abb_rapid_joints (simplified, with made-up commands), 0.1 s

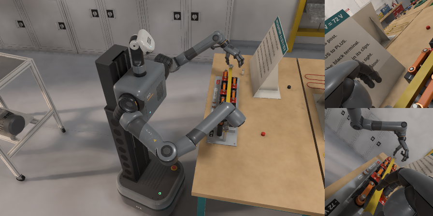R joints 66 34 -49 94 109 -72 -48, 505 89 146, -8 19 -98, -36 91 21, 84, tips 23 -8 122, 28 93 125, 6 93 125, -13 40 66. L joints -18 48 54 107 79 -82 -27, 387 620 147, 21 -4 -98, -97 13 -21, 74, tips 9 -2 123, 28 -92 124, 6 -92 125, -13 -40 67. Torso joints 579. Base. Camera 732 -946 1229, -38 63 -68, 89 46 -7
T_ROB_R: MoveAbsJ [65.8,34.3,-49.1,93.6,109.2,-72.4,-47.5], v10, fine, tool0;
T_ROB_R: g_MoveTo 83.6;
T_ROB_R: Set_thumb [23.3,-7.5,122.0];
T_ROB_R: Set_index [27.7,92.7,125.2];
T_ROB_R: Set_middle [5.6,92.6,124.6];
T_ROB_R: Set_ring [-13.1,40.2,66.4];
T_ROB_L: MoveAbsJ [-17.8,48.2,53.8,107.1,79.3,-82.2,-26.8], v10, fine, tool0;
T_ROB_L: g_MoveTo 74.0;
T_ROB_L: Set_thumb [9.2,-1.7,123.0];
T_ROB_L: Set_index [27.7,-91.9,124.4];
T_ROB_L: Set_middle [5.6,-92.5,124.7];
T_ROB_L: Set_ring [-13.1,-40.1,66.6];
Set_torso [578.8];
Set_base [0.0,0.0,0.0];

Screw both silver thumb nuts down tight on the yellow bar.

T_ROB_R: MoveAbsJ [64.5,34.8,-49.4,94.2,108.8,-72.0,-48.2], v150, fine, tool0;
T_ROB_R: g_MoveTo 75.9;
T_ROB_R: Set_thumb [17.5,0.3,124.0];
T_ROB_R: Set_index [28.0,92.8,125.1];
T_ROB_R: Set_middle [5.6,92.7,124.6];
T_ROB_R: Set_ring [-13.2,40.2,66.5];
T_ROB_L: MoveAbsJ [-18.0,47.6,53.4,106.2,79.1,-81.6,-28.4], v100, fine, tool0;
T_ROB_L: g_MoveTo 74.7;
T_ROB_L: Set_thumb [16.8,-0.7,123.1];
T_ROB_L: Set_index [28.1,-92.1,124.4];
T_ROB_L: Set_middle [5.6,-92.2,124.6];
T_ROB_L: Set_ring [-13.2,-40.0,66.7];
Set_base [0.1,0.0,0.1];
